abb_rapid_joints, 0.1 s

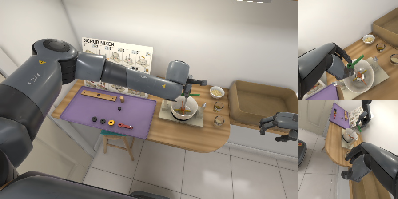R joints -63 128 10 97 11 38 57, 445 -400 183, 0 -1 -100, 47 88 -1, 35, tips 17 21 123, 26 72 125, 6 73 124, -13 41 67. L joints 77 36 -94 97 42 -51 97, 593 -72 181, -8 -20 -98, -99 11 6, 7, tips 18 -30 123, 25 -63 125, 6 -45 63, -14 -43 56. Torso joints 805. Base. Head 11 53. Camera 123 14 712, 59 12 -80, 20 -98 0
T_ROB_R: MoveAbsJ [-62.5,128.2,9.8,97.1,10.9,38.2,56.9], vmax, fine, tool0;
T_ROB_R: g_MoveTo 34.8;
T_ROB_R: Set_thumb [17.0,21.3,123.3];
T_ROB_R: Set_index [25.8,72.2,124.7];
T_ROB_R: Set_middle [5.6,72.9,124.4];
T_ROB_R: Set_ring [-13.1,40.5,66.8];
T_ROB_L: MoveAbsJ [77.1,35.8,-94.2,96.9,42.5,-51.1,97.1], vmax, fine, tool0;
T_ROB_L: g_MoveTo 6.9;
T_ROB_L: Set_thumb [17.8,-30.4,123.4];
T_ROB_L: Set_index [24.9,-62.6,124.8];
T_ROB_L: Set_middle [5.6,-45.2,63.5];
T_ROB_L: Set_ring [-13.6,-42.9,56.2];
Set_torso [805.4];
Set_base [0.0,0.0,0.0];
Set_head [11.5,52.7];

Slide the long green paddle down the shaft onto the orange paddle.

T_ROB_R: MoveAbsJ [-62.4,128.2,9.8,97.2,10.9,38.2,57.0], vmax, fine, tool0;
T_ROB_R: g_MoveTo 35.1;
T_ROB_R: Set_thumb [16.6,21.1,123.3];
T_ROB_R: Set_index [25.8,72.4,124.7];
T_ROB_R: Set_middle [5.6,73.1,124.4];
T_ROB_R: Set_ring [-13.1,40.5,67.1];
T_ROB_L: MoveAbsJ [76.3,35.8,-94.1,97.4,40.1,-52.1,99.4], vmax, fine, tool0;
T_ROB_L: g_MoveTo 0.0;
T_ROB_L: Set_thumb [21.0,-42.9,120.1];
T_ROB_L: Set_index [24.0,-50.3,120.9];
T_ROB_L: Set_middle [5.6,-45.3,63.5];
T_ROB_L: Set_ring [-13.4,-42.5,56.6];
Set_head [11.3,52.7];
